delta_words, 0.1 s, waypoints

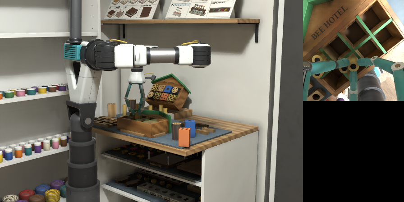R -70 423 2055, 0 100 -1, -40 -1 -92, 17, tips 0 -15 199, 13 7 199, -12 7 199. Base. Camera 1370, 0 18 98, 100 0 0

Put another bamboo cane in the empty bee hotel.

R right 3 down 16 away 2 cw 1 close 14t500500500i499499500m502499500 B500500500
